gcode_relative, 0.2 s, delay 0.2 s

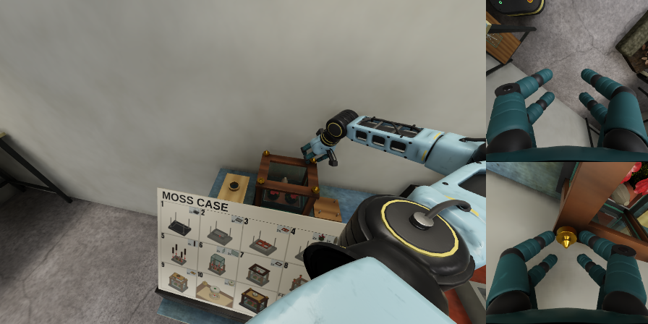R 362 -608 207, 33 -20 -92, 47 88 -2, 30, tips 19 -23 131, 19 23 131, -19 22 131, -19 -22 131. L 444 393 297, 1 0 -100, 10 100 0, 36, tips 19 26 131, 19 -26 131, -19 -26 131, -19 26 131. Base. Head -39 44. Camera 116 -52 699, 56 -45 -70, -62 -78 0

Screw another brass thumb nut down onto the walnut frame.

T1 G91 G1 X-2.5 Y5.5 Z-1.0 A0.9 B1.3 C23.4 S30.1
